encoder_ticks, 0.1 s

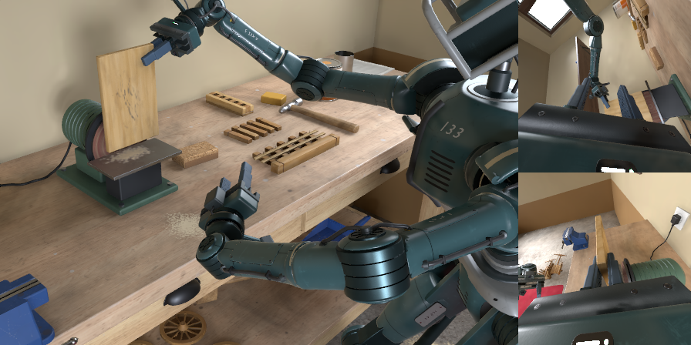R joints 81 35 -32 57 -91 69 -35, 698 -258 323, 66 66 -36, 71 -71 1, 12. L joints 90 32 -115 79 -146 -61 -79, 500 -10 167, -13 -97 19, 67 -23 -71, 50. Torso joints 360. Camera 511 986 711, -5 -88 -47, -100 4 3
2970,2442,1686,2694,1011,2836,1649,12,3075,2410,743,2950,388,1350,1144,50,360

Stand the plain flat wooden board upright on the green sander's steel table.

2978,2429,1694,2637,1023,2834,1605,0,3075,2410,743,2950,388,1351,1144,50,360
